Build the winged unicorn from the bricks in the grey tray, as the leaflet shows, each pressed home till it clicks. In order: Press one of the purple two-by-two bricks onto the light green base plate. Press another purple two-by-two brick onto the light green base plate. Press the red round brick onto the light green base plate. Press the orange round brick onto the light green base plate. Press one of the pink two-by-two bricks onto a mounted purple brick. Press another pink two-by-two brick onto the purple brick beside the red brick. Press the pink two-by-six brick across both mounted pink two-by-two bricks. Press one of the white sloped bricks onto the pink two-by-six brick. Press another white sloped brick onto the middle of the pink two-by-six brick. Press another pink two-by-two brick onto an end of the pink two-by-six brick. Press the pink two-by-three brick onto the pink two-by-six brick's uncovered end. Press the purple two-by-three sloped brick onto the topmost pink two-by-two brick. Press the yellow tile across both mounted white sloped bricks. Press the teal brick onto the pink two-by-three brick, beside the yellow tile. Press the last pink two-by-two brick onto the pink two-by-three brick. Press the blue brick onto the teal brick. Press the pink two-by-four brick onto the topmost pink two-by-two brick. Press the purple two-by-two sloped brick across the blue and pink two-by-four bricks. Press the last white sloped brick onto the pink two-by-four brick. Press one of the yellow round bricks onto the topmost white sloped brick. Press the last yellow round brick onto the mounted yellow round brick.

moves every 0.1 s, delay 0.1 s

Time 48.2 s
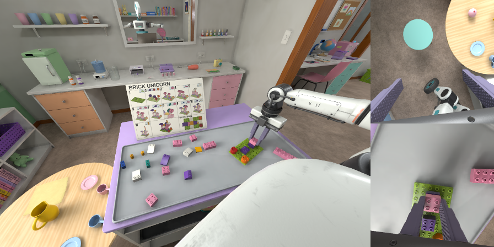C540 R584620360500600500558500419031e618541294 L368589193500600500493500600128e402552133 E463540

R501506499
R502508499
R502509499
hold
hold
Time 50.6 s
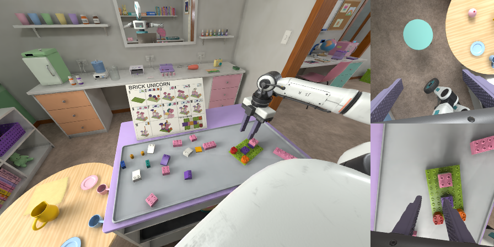C540 R565609364500600500520500402046e611538307 L368589193500600500493500600128e402552133 E463540

R449502509500535501500
R448502509500535501500
R449503509500534500500
R448504509500534500500
R448505508501534501500
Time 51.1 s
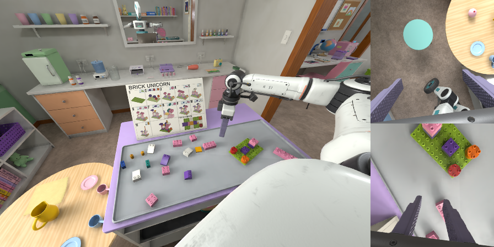C540 R540610368501600500463500407046e598535322 L368589193500600500493500600128e402552133 E463540

R449506509501534501500e462494524
R451507509501533501500
R457507508501529500500
R466509505500523500500
R479511504500515501500
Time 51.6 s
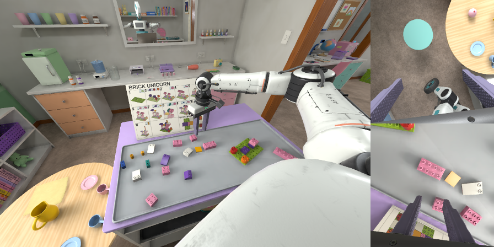C540 R513614373501600500416501445046e577534335 L368589193500600500493500600128e402552133 E463540

R490512502501507501500
R497507501
R499502500500501500500
hold
hold
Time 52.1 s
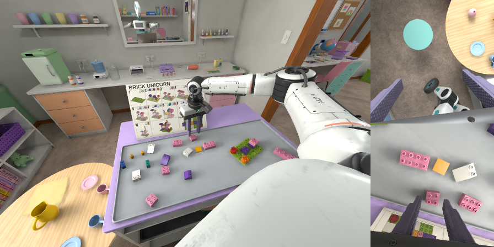C540 R507618374500600500409500459046e571535337 L368589193500600500493500600128e402552133 E463540

hold
hold
hold
R501500500
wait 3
R500507500
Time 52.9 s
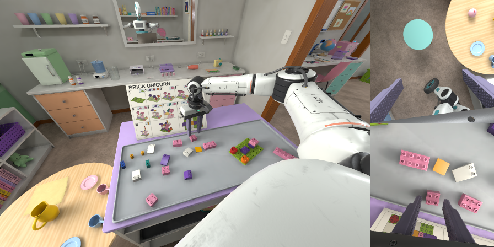C540 R507618374500600500409500459046e571535337 L368589193500600500493500600128e402552133 E463540

R500514500
R500518500
R500518500
R500514500
R500509500
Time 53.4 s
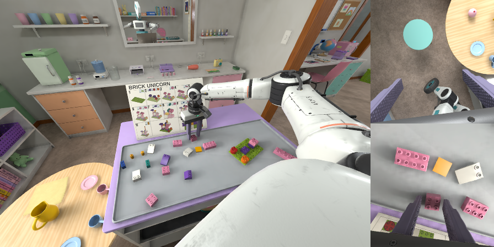C540 R507626374500600500409500459046e570537338 L368589193500600500493500600128e402552133 E463540

R499504500
hold
R500500500
R500500500500500500460
R500500500500500500460
R500500500500500500460
hold
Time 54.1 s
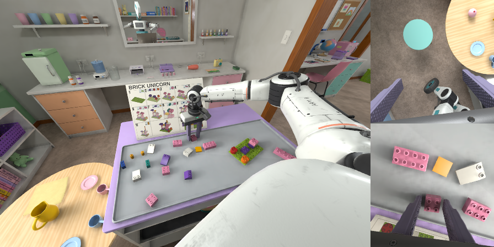C540 R507627374500600500409500459043e570538338 L368589193500600500493500600128e402552133 E463540

R500500500500500500460
R500500500500500500490
R500500500500500500490
R500500500500500500490
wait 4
R501492499
R504482498500499500500
R512470496
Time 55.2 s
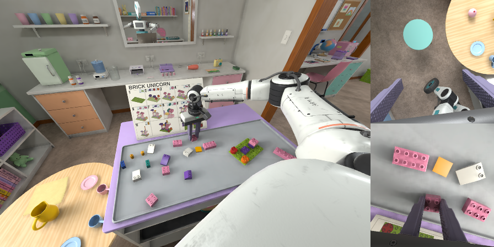C540 R508625373500600500409500458031e571537337 L368589193500600500493500600128e402552133 E463540

R523465493500498500500
R536473488500497500500
R548485483499496500500
R555493481499495500500
R557497480499495500500
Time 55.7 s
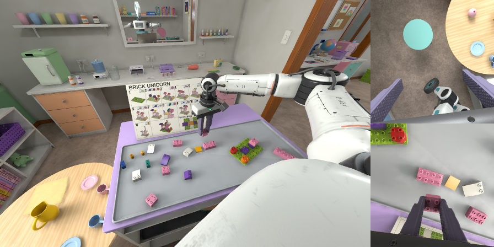C540 R526612367499600501412500453031e593535326 L368589193500600500493500600128e402552133 E463540

R558499479499495499500
R558500479500495499500
R557502480500496499500
R555504481499496499500e529510455
R546508484499496499500
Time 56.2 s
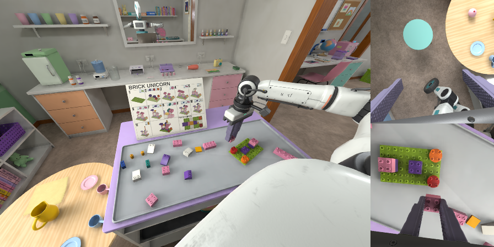C540 R554611357499600501416500446031e611538308 L368589193500600500493500600128e402552133 E463540

R535511487499497500500
R523511492
R511510496500499500500
R504506499
hold
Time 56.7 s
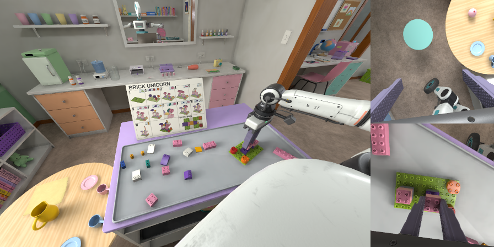C540 R571617351500600500419500442031e619540293 L368589193500600500493500600128e402552133 E463540

hold
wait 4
R499501500
hold
R499500500
hold
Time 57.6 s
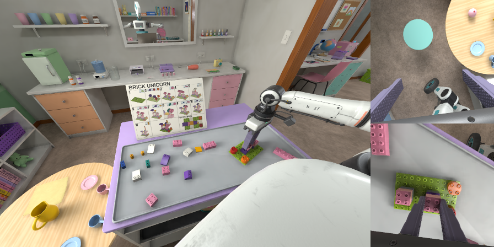C540 R571617351500600500419500442031e619540294 L368589193500600500493500600128e402552133 E463540

hold
R501502500
R501504500
R501505499
R500505499
R500505500
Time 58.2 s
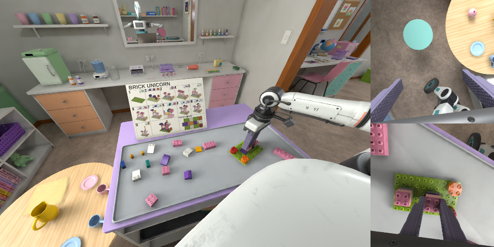C540 R571619351500600500419500442031e618540294 L368589193500600500493500600128e402552133 E463540

R500505500
R501505500
R501506500
R502508499
R502508499
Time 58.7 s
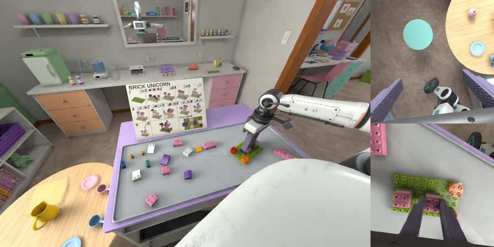C540 R571621351499600500419500442031e619540294 L368589193500600500493500600128e402552133 E463540

R502507499
hold
hold
R501504500
R500501500499500500510
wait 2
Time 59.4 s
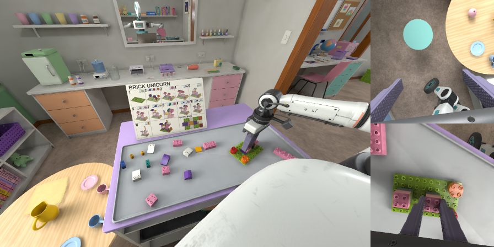C540 R571621351500600500419500442031e618540294 L368589193500600500493500600128e402552133 E463540

hold
R500500500
hold
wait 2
R500492500
R501483500500500500505e502504495
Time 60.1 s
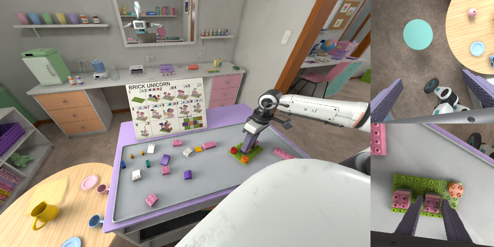C540 R571621351500600500419499442041e618540294 L368589193500600500493500600128e402552133 E463540

R505476499e502505494
R511475498e504503490
R524483496500499500500e507503481
R538494495500497499500e508505475
R550500494500496499500
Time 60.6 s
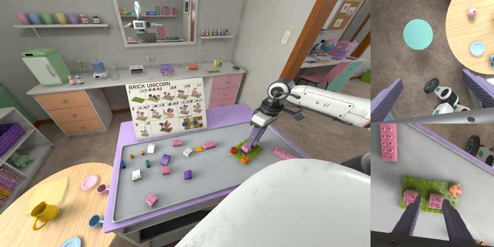C540 R577610350499600500419500441046e620542289 L368589193500600500493500600128e402552133 E463540

R557504493500496500500
R559506492500496500500
R557507492500496499500e504502475
R549510493500497499500e502504482
R538512495500497500500e501503488
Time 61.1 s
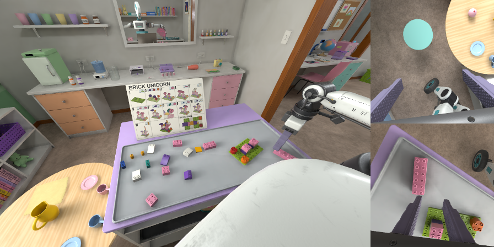C540 R609612346500600500424500435046e624543271 L368588193500600500493500600128e402552133 E463540

R523513497e500503496
R511511498e500502498
R504506500
R502502500500500499500
R500500500
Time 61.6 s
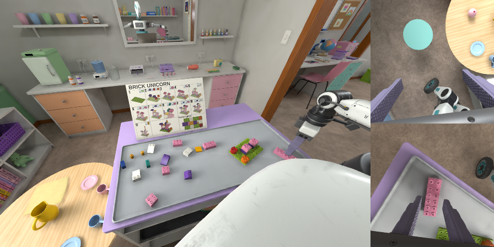C540 R618618345499600500425500433046e624544270 L368588193500600500493500600128e402552133 E463540

hold
R500501500
R500507500
R499514500
R499518500
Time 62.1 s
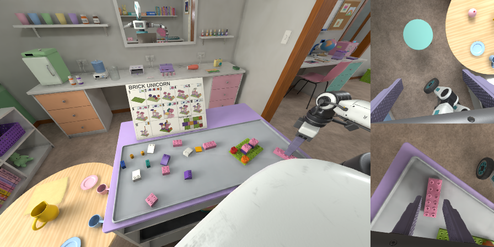C540 R618620345500600500425500433046e624544270 L368588193500600500493500600128e402552133 E463540

R500518500
R500514500
R500508500
R500504500
hold
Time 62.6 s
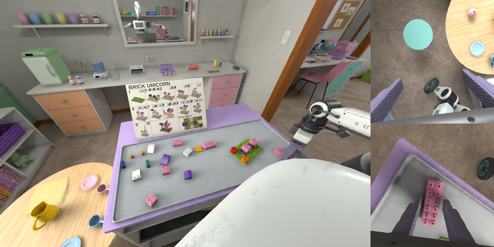C540 R618627344500600500425500433046e624545271 L368588193500600500493500600128e402552133 E463540

hold
R500500500500500500460
R500500500500500500460e500503498
R500500500500500500460e500503498
Re500501499
R500499500500500500460
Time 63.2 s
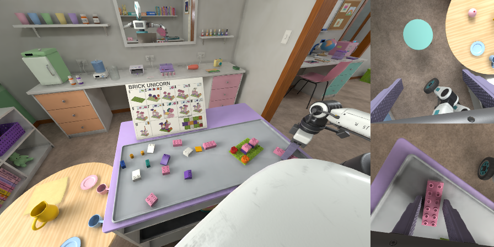C540 R618627344500600500425500433040e624545271 L368588193500600500493500600128e402552133 E463540

hold
hold
hold
R499492500
R497483501500498500500
R493477502500493500500
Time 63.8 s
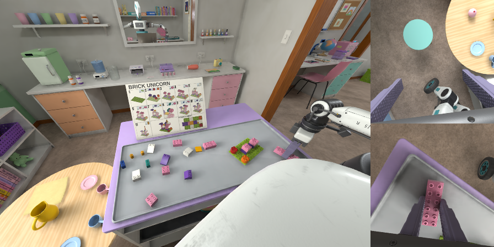C540 R617623345500600500426500433031e624544270 L368588193500600500493500600128e402552133 E463540

R488475503500487500500e500496502
R480477505500479500500e499499508
R474480507499473500500e499498511
R471482508499470500500e499495513
R470485508500469500500e498497515
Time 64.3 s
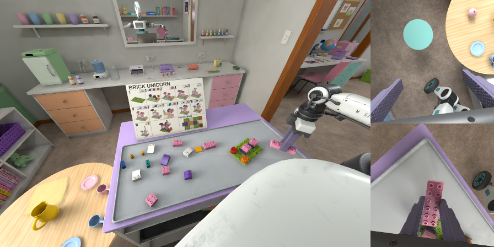C540 R608613347500600500454500411031e624543273 L368589193500600500493500600128e402552133 E463540

R470489508500469500500
R470493509500469500500
R470498509500469500500
R470501509500469501500e495500519
R470502508500469501500e494501520
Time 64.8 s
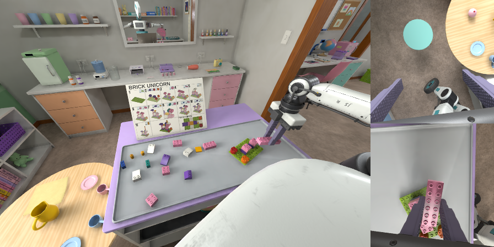C540 R590609352500600500518500402031e622541284 L368589193500600500493500600128e402552133 E463540

R472502508500470500500
R476504506500475500500
R481505505500481501500
R488507503500488501500
R494508501500494500500
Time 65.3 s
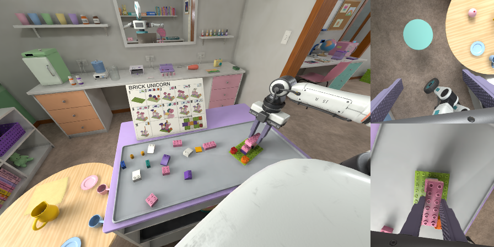C540 R578611355500600500557500418031e619540293 L368589193500600500493500600128e402552133 E463540

hold
R500501500
hold
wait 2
R500502500
R500505500500499500500
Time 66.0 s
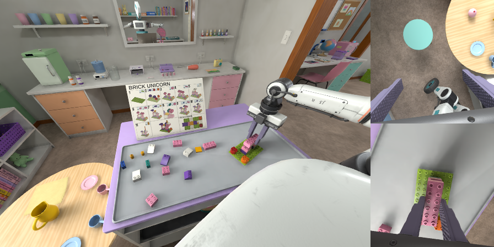C540 R577613356500600500558500419031e619540293 L368589193500600500493500600128e402552133 E463540

R500505500
R500504500
R500504500
R500505500
R501507500
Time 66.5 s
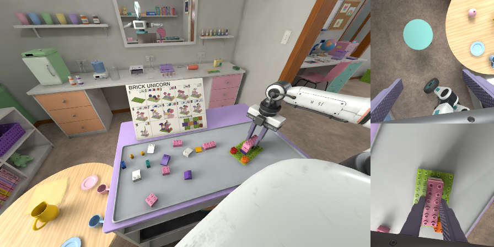C540 R577615356500600500559500419031e619540293 L368589193500600500493500600128e402552133 E463540

R502508499
R502512499
R503515499
R503516498
hold
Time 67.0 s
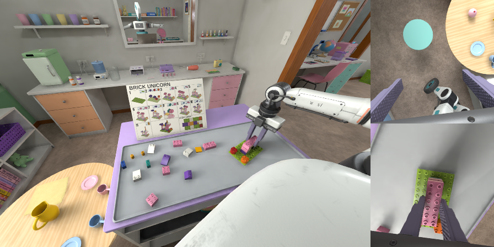C540 R578616356499600501559501419031e619539294 L368590193500600501493499600128e402552133 E463540

hold
hold
R502508499e500503500
R500502499498500499510e499504502
R500501500
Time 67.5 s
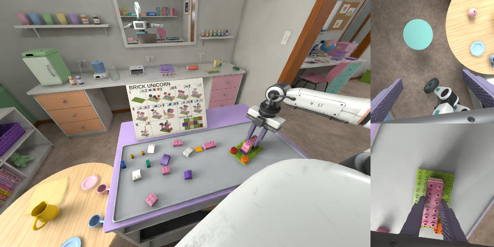C540 R577615356500600500559500419031e619540293 L368589193500600500493500600128e402552133 E463540

hold
hold
R500500500500500501500
hold
hold
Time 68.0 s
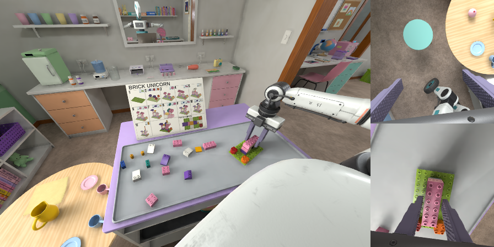C540 R577616356500600500559500419041e619540293 L368589193500600500493500600128e402552133 E463540

hold
hold
R500490500
R501480501500500500460
R508482505
R514490510
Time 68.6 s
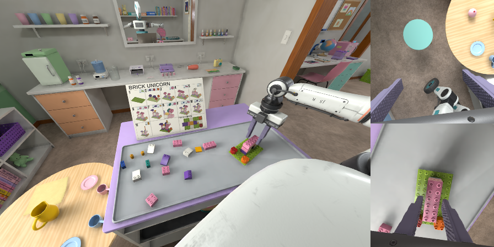C540 R579610357500600500559500419036e619540293 L368589193500600500493500600128e402552133 E463540

R515498511
R512503509
R507503505
R502502502
hold
